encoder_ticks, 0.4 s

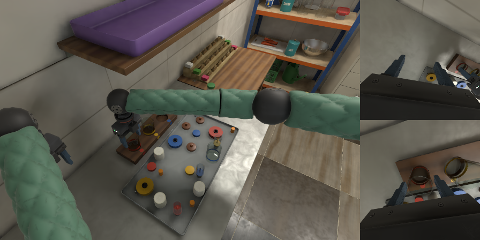R joints 70 9 -65 43 61 -90 30, 1044 -74 83, -1 0 -100, 0 -100 0, 70. L joints 68 12 -37 50 40 -105 29, 1060 200 205, 1 0 -100, 18 -98 0, 75. Torso joints 762. Base. Camera 599 232 725, 37 -57 -73, -84 -54 -1
2848,2152,1306,2542,2743,1029,2391,70,2816,2188,1622,2612,2507,852,2382,75,762,0,0,2048

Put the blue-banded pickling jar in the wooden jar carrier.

2852,2159,1310,2560,2744,1016,2399,70,2816,2188,1622,2613,2507,852,2383,75,762,0,0,2048
